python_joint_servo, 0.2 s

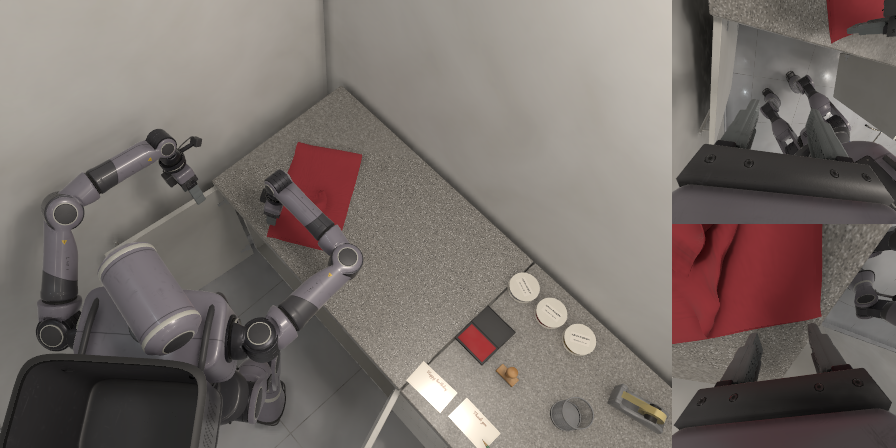R joints 82 44 -78 93 90 -89 -31, 488 -214 939, 3 16 -99, -98 20 1, 61. L joints 126 0 -127 61 -26 82 -1, 474 5 1079, -18 -19 -96, -66 -71 26, 62. Torso joints 362. Camera -214 -472 2509, 39 4 -92, 6 -100 -1
right.servo_j([1.426, 0.775, -1.357, 1.619, 1.563, -1.548, -0.533])
right.gripper.move(0.061)
left.servo_j([2.194, 0.004, -2.217, 1.062, -0.447, 1.434, -0.011])
left.gripper.move(0.062)
torso.move(0.362)

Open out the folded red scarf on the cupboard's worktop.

right.servo_j([1.411, 0.771, -1.361, 1.665, 1.554, -1.536, -0.486])
left.servo_j([2.170, 0.012, -2.194, 1.056, -0.477, 1.440, 0.050])
torso.move(0.363)
